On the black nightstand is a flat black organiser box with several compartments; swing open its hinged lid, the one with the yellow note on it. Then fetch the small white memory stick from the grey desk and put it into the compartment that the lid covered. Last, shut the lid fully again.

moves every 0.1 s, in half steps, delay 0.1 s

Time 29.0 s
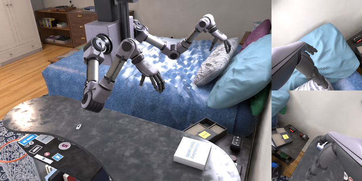C529 R511636506500600500587500451096t515488623i526605624m505606625r484606622l460602603e440645490 L637643638500600500413500550096t515512623i526395624m505394625r484394622l460398603e563653669

hold
Lm500502500
Lm500519499r501511501l501502501
Lm500544485r504542494l505524507
Li500501500m500556462r505563467l511553495
Lm500542456r504552447l512561467
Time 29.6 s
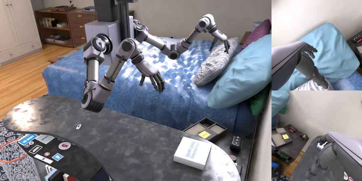C529 R511636506500600500587500451096t515488623i526605624m505606625r484606622l460602603e440645490 L637643638500600500413500550092t515512623i526395624m505415623r485409623l462404606e563653669

Lm500519468r501524456l507540454
Lr500504478l502511465
Lm500501494r500501493l499498484
Lm500500495r500500495l500499494
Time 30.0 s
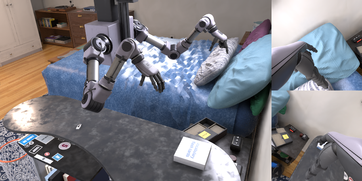C529 R511636506500600500587500451096t515488623i526605624m505606625r484606622l460602603e440645490 L637643638500600500413500550071t515512623i526396624m505457578r489460570l473463565e563653669

Ll500500496 B500500497
Lr500499498 B499502491
B497503482
B496505472
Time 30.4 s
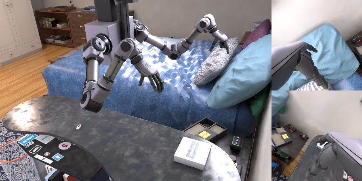C529 R509636505500600500586500449096t515488623i526605624m505606625r484606622l460602603e439645490 L637643635500600500414500551071t515512623i526396624m505457574r489460566l473462560e564653668

B495507462
B495508453
B494509446
B493511439
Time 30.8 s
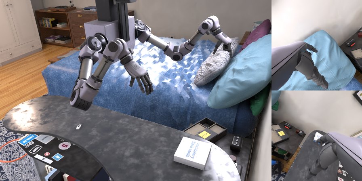C529 R496636503501600500580500440096t515488623i526605624m505606625r484606622l460602603e425645496 L637643618500600500420500561071t515512623i526396624m505457574r489460566l473462560e568653659

B491513432
B491514426
B491514422
B491514419
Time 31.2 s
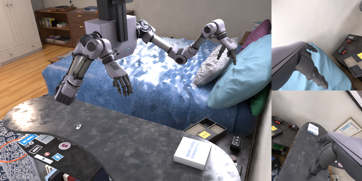C529 R471636504501600500566500425096t515488623i526605624m505606625r484606622l460602603e402645510 L633643588500600500434500575071t515512623i526396624m505457574r489460566l473462560e573653643

B490515417
B490516415
B490515416
B490515415
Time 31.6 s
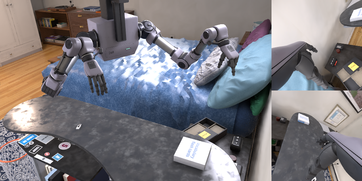C529 R443636511501600500546500411096t515488623i526605624m505606625r484606622l460602603e377645533 L620643553500600500454500589071t515512623i526396624m505457574r489460566l473462560e575653622

B491515419
B491514423
B491513427
B492512430
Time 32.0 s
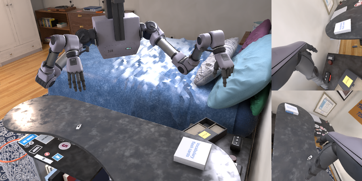C529 R418636524501600500524500403096t515488623i526605624m505606625r484606622l460602603e359645561 L601643524500600500476500597071t515512623i526396624m505457574r489460566l473462560e573653601

B493511439
B493510446
B494508454
B495507461
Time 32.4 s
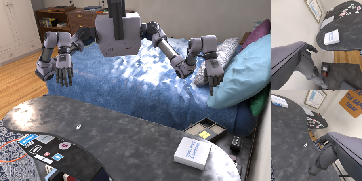C529 R403636536501600500508500400096t515488623i526605624m505606625r484606622l460602603e350645585 L583643507500600500492500600071t515512623i526396624m505457574r489460566l473462560e567653585

B496505470
B498504479
B499502489
hold
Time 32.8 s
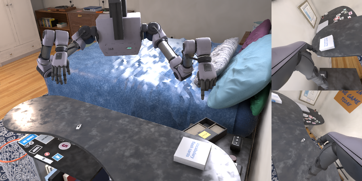C529 R395636544500600500499500400096t515488623i526605624m505606625r484606622l460602603e347645598 L572643498500600500502500600071t515512623i526396624m505457574r489460566l473462560e563653578

hold
hold
hold
L500504502i500501501
L504528516500504500500t500497501i499508501
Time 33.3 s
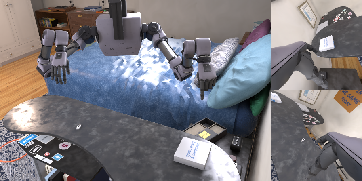C529 R395636544500600500499500400096t515488623i526605624m505606625r484606622l460602603e347645599 L572643498500600500502500600071t515512623i526396624m505457574r489460566l473462560e563653577

L509556531500510498500t500493501i499511501
L513582545500516496500t500490501i499513500
L514592551498520498500t500489500i499511495
L514598553496524498500t500490498i499511491
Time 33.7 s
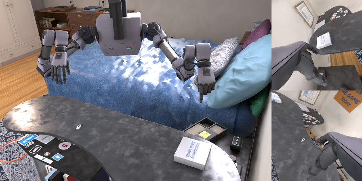C529 R395636544500600500499500400096t515488623i526605624m505606625r484606622l460602603e347645599 L573653504502600500508500600059t515505624i525407626m505457574r489460566l473462560e570658588

L514602555496526496500t500489493i499510487
L514604557496528496500t500489489i499509489
L514602555496530496500t500490486i499509493
L516602555496532496500t500490490i499510497
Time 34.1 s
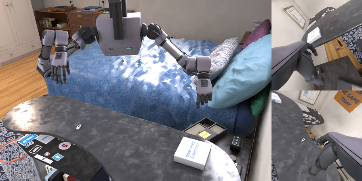C529 R395636544500600500499500400096t515488623i526605624m505606625r484606622l460602603e347645599 L576674515505600497526502596037t515491618i524422613m505457574r489460566l473462560e585660613

L516602555498532496500t500490495i499506499
L516602555496530496500t500491499
L516604555496530496500t500495499i499506498m500500499r500500499l500500499
L516602557496526496500t500501500i500501500m500500501r500499500l500501500
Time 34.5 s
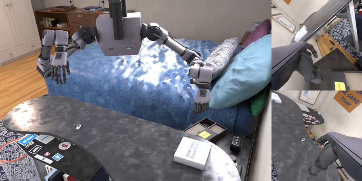C529 R395636544500600500499500400096t515488623i526605624m505606625r484606622l460602603e347645599 L579696526507600493547503588020t515479609i523430610m505457574r489460566l473462560e594654631

L516600557498524496500t500499500i500501500m500500501r500500501l500500501
L514594555498520496500t500499500i500500501m500500501r500500501l500500501
L512586551498514498500t501492498i500508497m500500498r500500498l500499498
L511576547500508500500t500499500i500500501m500500499r500500499l500500499
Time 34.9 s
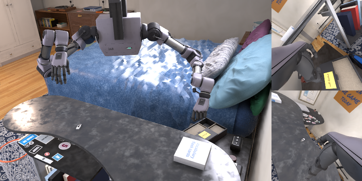C529 R395636544500600500499500400096t515488623i526605624m505606625r484606622l460602603e347645599 L582716538508599489562503578017t515477609i523433609m505457575r489460567l473463560e594654640

L512560539t500499500i500498500
L509534523i500495502m500500501r500500501l500500501
L503514510i500498500l500500501
hold
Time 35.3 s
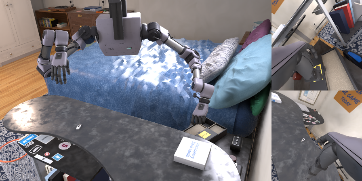C529 R395636544500600500499500400096t515488623i526605624m505606625r484606622l460602603e347645599 L585729546508599489565504576015t516474608i523433609m505457574r489460565l473462559e592656644

hold
L502516498489500491500
L504536498478498484500
L502548502474498479500
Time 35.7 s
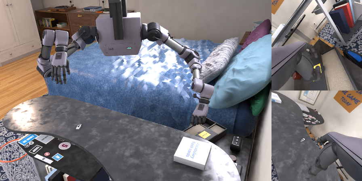C529 R395636544500600500499500400096t515488623i526605624m505606625r484606622l460602603e347645599 L585730545510599486565504576015t516474608i523432609m505457574r489460566l473462560e591657645

L504546502472498479500
L506542497478500484500
L508540495487500489500
L507530491
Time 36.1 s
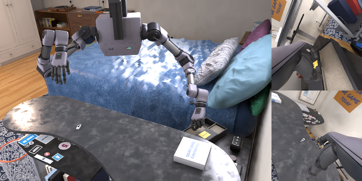C529 R395636544500600500499500400096t515488623i526605624m505606625r484606622l460602603e347645599 L587739545523593469565509575015t516474608i523432609m505457574r489460566l473462560e583666651

L505522493
L504512496
hold
hold
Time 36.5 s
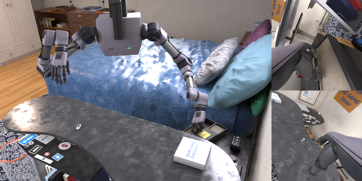C529 R395636544500600500499500400096t515488623i526605624m505606625r484606622l460602603e347645599 L588744543525591467565509575015t516474608i523432609m505457574r489460566l473462560e579669649

hold
Lt500496500i500503500
Lt500495500i500505500
hold
Li500505500
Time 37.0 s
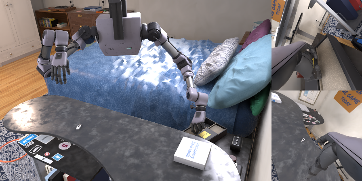C529 R395636544500600500499500400096t515488623i526605624m505606625r484606622l460602603e347645599 L588744543525591467565509575009t516471608i522436609m505457574r489460566l473462560e579669649

Li500499500
Lt500499500i500499500
L500500502t500498500
Lt500497500
Lt500496500
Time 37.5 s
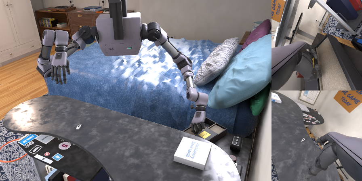C529 R395636544500600500499500400096t515488623i526605624m505606625r484606622l460602603e347645599 L588744543525591467565509575008t516469608i522436610m505457574r489460566l473462560e579669649

Lt500501500
Lt500499499i500503499m500500499r500500499l500500499
Lm500500497r500500497l500500497
L500496500502500502500t500498499i500503499
L502492500504500504500t500497499i500503499m500500497r500500497
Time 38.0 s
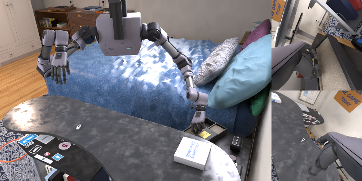C529 R395636544500600500499500400096t515488623i526605624m505606625r484606622l460602603e347645599 L588744543525591467565509575006t516468608i522437609m505457573r489460565l473462559e579669649

L502484500507500505500m500500497r500500497l500500498
L504476498509498507500t500499499i500502499m500500497
L508466495511500509500m500500497r500499498l500499498
L509458489515500510500t500499500i500501500
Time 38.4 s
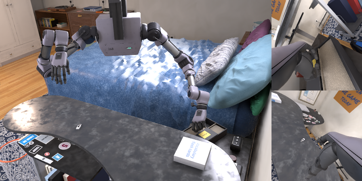C529 R395636544500600500499500400096t515488623i526605624m505606625r484606622l460602603e347645599 L588741543521594473564508576003t516466607i522439608m505456569r489460561l473462555e582667648

L512456483517500512500
L512464483515500512500t500500501i500501501m500500507r500501506l500501505
L507480489t500497501i500504501m500500507
L502494498
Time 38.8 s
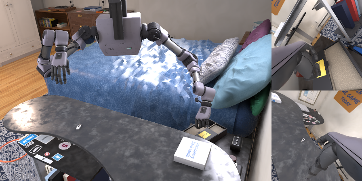C529 R395636544500600500499500400096t515488623i526605624m505606625r484606622l460602603e347645599 L590733541513598483564505577002t516465608i522440609m505457571r489460563l473462557e588661643

Lt500496500i500505500
Lt500497500i500505500
Lt500497500i500505500
L498504502t500504500i500496500
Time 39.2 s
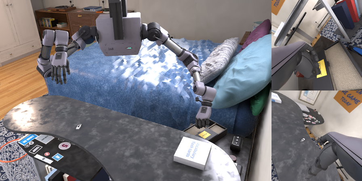C529 R395636544500600500499500400096t515488623i526605624m505606625r484606622l460602603e347645599 L590732541513598483564505577000t516461608i521446610m505457574r489460566l473463560e589661642

L495514507494500497500t500509500i501491500
L491522509489500491500t500512500i501487500
L487526513485502490500t500511501i501490500
L487526511483502488500
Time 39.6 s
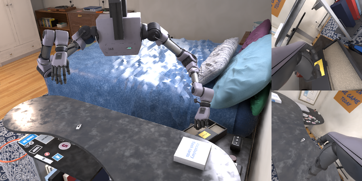C529 R395636544500600500499500400096t515488623i526605624m505606625r484606622l460602603e347645599 L589735542517596478564507576009t516470608i522437610m505457574r489460566l473463560e587662644

L491528511485500488500t500503500
L493528509487500489500i500499500
L494528505
L500524498
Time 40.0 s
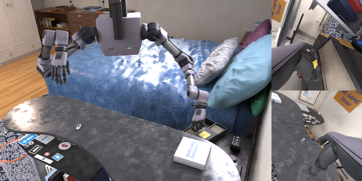C529 R395636544500600500499500400096t515488623i526605624m505606625r484606622l460602603e347645599 L587741544523592468566509575015t516475609i523433610m505457574r489460566l473463560e582667649

L503520494
L501514494
L502508498500500498500
hold
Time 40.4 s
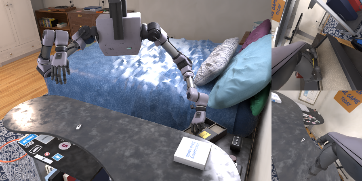C529 R395636544500600500499500400096t515488623i526605624m505606625r484606622l460602603e347645599 L587745543524592468566510575015t516475608i523433609m505457574r489460566l473463560e579669648

hold
Lt500499500
L500500500t500495500i500504500
Li500505500
hold
Lt500498500i500505500
